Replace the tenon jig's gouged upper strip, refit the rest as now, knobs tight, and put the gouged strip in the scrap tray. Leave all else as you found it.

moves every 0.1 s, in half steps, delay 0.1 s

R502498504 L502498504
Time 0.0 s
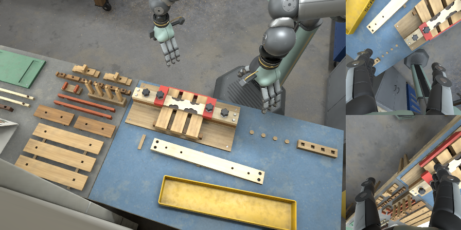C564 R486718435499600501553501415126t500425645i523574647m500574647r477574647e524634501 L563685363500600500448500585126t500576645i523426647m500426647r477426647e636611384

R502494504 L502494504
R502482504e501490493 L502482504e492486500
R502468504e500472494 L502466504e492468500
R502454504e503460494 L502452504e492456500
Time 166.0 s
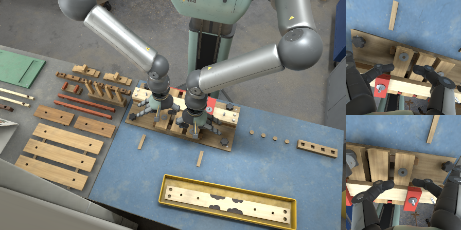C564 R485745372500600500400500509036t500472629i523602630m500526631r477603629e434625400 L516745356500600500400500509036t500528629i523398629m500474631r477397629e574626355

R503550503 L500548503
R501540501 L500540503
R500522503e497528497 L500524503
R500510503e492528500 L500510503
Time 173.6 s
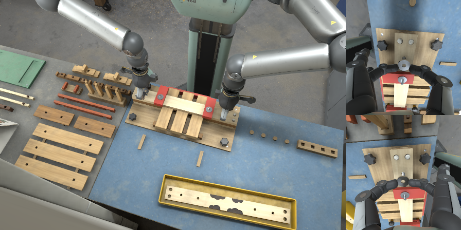C564 R465743398500600500529500596021t500480629i523584643m500518630r477577645e405637423 L548743373500600500471500404021t500521629i523421645m500483630r477422645e607630355

R500508503 L500508503
R501510501 L500510503
R501510501 L500510503
R501508501 L501510501
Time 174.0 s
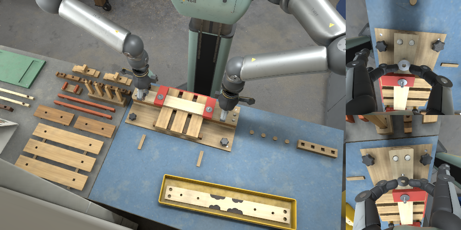C564 R465745398500600500529500596021t500480629i523584643m500518630r477577645e405639422 L548745373500600500471500404021t500521629i523421645m500483630r477422645e606632355

R501508501 L501510501
R501510501 L500508503
R501510501 L500508503
R501510501 L501510501
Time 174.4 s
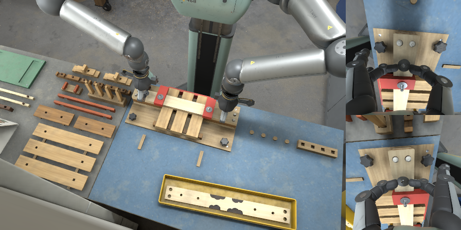C564 R465747398500600500529500596021t500480629i523584643m500518630r477577645e405640422 L548747373500600500471500404021t500521629i523421645m500483630r477422645e606634355

R501510501 L501510501
R501508501 L501510501
R500508503 L501510501
hold
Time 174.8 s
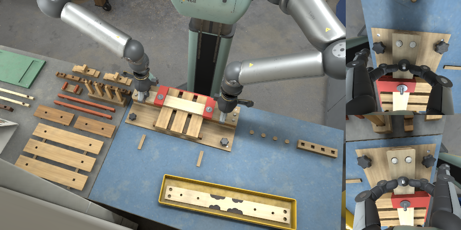C564 R465750398500600500529500596021t500480629i523584643m500518630r477577645e406642421 L548749373500600500471500404021t500521629i523421645m500483630r477422645e605635354

hold
hold
Rt500504498i500504498m500493498 Lt500496498i500501500m500506498
Rt500501499i500501499m500498499 Lt500499499m500502499
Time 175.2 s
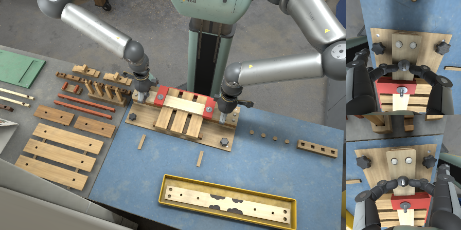C564 R465751398500600500529500596021t500480629i523584643m500518630r477577645e406642421 L548750373500600500471500404021t500521629i523421645m500483630r477422645e605636354

Rt500499500i500499500m500501500 Lt500501500i500499500m500499500
Ri500499501 Li500499500
Rt500498500i500497502m500502500 Lt500502500m500498500
Rt500496500i500504498m500504500r500508496 Lt500503500i500493496m500496500r500492496
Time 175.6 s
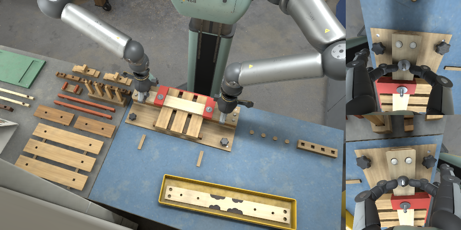C564 R465751398500600500529500596021t500479629i523584643m500518630r477577645e406642421 L548750373500600500471500404021t500521629i523421645m500482630r477422645e605636354

Rt500494500i500511492m500506500r500515492 Lt500505500i500487492m500494500r500486492
Ri500509494r500517491 Li500483489r500486492
Ri500512491r500515490 Li500487491r500487491
Ri500509493r500511492 Li500489492m500498500r500490493
